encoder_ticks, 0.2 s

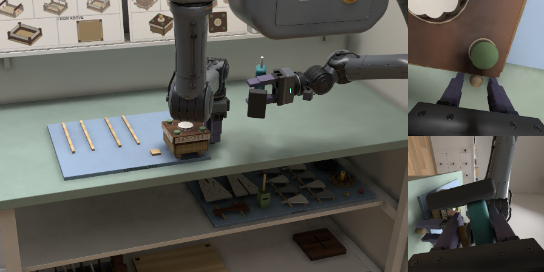R joints -10 33 -24 103 -56 21 84, 277 -26 979, 4 99 -10, -17 10 98, 52. L joints 1 0 -30 86 -3 -87 -57, 380 45 809, 0 0 -100, 100 0 0, 45. Torso joints 644. Base. Camera -1166 676 1630, 83 -33 -44, -35 -94 4
1931,2423,1769,3223,1407,2287,3008,52,2055,2043,1709,3027,2012,1061,1401,45,644,0,0,2048

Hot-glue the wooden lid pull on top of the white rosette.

1931,2424,1770,3224,1407,2287,3009,50,2057,2043,1708,3017,2012,1071,1402,45,644,0,0,2048
